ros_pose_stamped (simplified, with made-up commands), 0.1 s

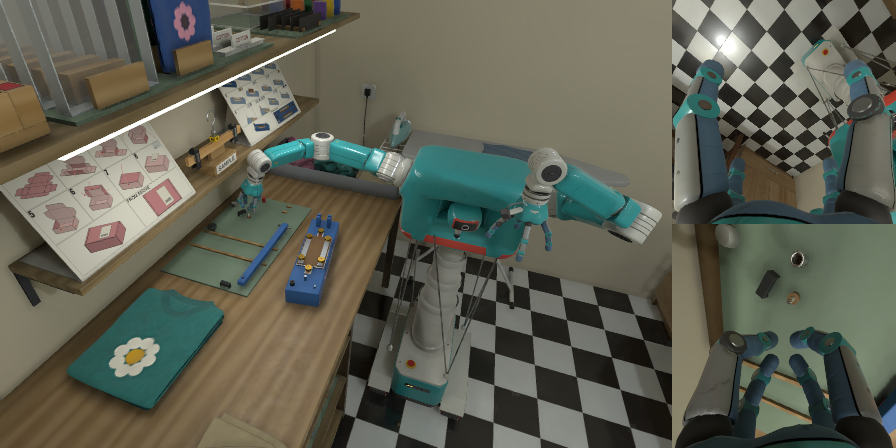R 183 -804 917, 0 -33 -95, 58 77 -27, 20, tips 0 -17 123, 17 0 123, 0 16 123, -16 0 123. L 398 131 1164, 1 0 -100, 0 -100 0, 126, tips 0 73 123, 73 0 123, 0 -73 123, -73 0 123. Base. Camera 1317 -78 1773, -78 -24 -58, -32 95 4
right_pose: {position: {x: 0.1832, y: -0.8042, z: 0.9173}, orientation: {x: 0.298, y: 0.940, z: -0.158, w: 0.048}}
right_gripper: {position: 0.0199}
right_thumb: {thumb_x: 0.0000, thumb_y: -0.0169, thumb_z: 0.1229}
right_index: {index_x: 0.0167, index_y: 0.0000, index_z: 0.1228}
right_middle: {middle_x: 0.0000, middle_y: 0.0164, middle_z: 0.1230}
right_ring: {ring_x: -0.0164, ring_y: 0.0000, ring_z: 0.1230}
left_pose: {position: {x: 0.3985, y: 0.1312, z: 1.1645}, orientation: {x: -1.000, y: 0.000, z: -0.003, w: 0.002}}
left_gripper: {position: 0.1261}
left_thumb: {thumb_x: 0.0000, thumb_y: 0.0727, thumb_z: 0.1231}
left_index: {index_x: 0.0728, index_y: 0.0000, index_z: 0.1231}
left_middle: {middle_x: 0.0000, middle_y: -0.0728, middle_z: 0.1231}
left_ring: {ring_x: -0.0728, ring_y: 0.0000, ring_z: 0.1231}
base: {forward: 0.0000, left: 0.0000, turn_left: 0.000}

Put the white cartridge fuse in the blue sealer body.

right_pose: {position: {x: 0.1577, y: -0.8220, z: 0.9177}, orientation: {x: 0.295, y: 0.932, z: -0.201, w: 0.060}}
right_gripper: {position: 0.0205}
right_index: {index_x: 0.0170, index_y: 0.0000, index_z: 0.1229}
right_middle: {middle_x: 0.0000, middle_y: 0.0171, middle_z: 0.1233}
right_ring: {ring_x: -0.0171, ring_y: 0.0000, ring_z: 0.1233}
left_pose: {position: {x: 0.3987, y: 0.1313, z: 1.1644}, orientation: {x: -1.000, y: 0.000, z: -0.003, w: 0.001}}
base: {forward: -0.0001, left: 0.0000, turn_left: 0.000}
